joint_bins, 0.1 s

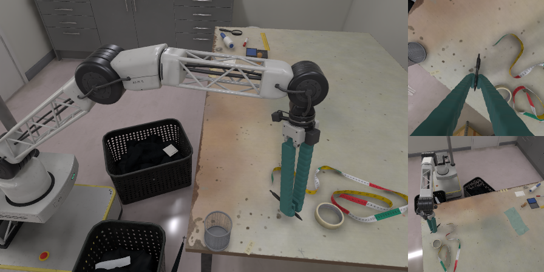R joints 6 48 44 -10 81 -132, 1172 -187 886, 12 -18 -98, 80 60 -1, 5. Torso joints 190. Camera 923 -676 1617, -5 73 -68, 100 8 1

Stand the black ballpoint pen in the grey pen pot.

125 119 143 117 117 136 5 128
